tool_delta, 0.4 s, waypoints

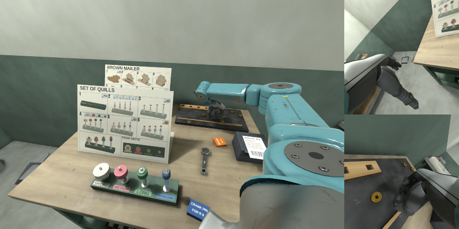R 247 464 592, 0 100 0, 97 0 24, 6, tips 18 31 107, 18 60 108, 7 44 71. L -466 310 37, 0 100 0, 72 0 -70, 96, tips 15 12 123, 21 -106 124, 4 -106 125. Base. Head -46 36. Camera 1310, 0 59 81, 100 0 0

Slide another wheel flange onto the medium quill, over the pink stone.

R499486407500500455494t500505497i501494497m500500496 L500500500 B500500500 E501500
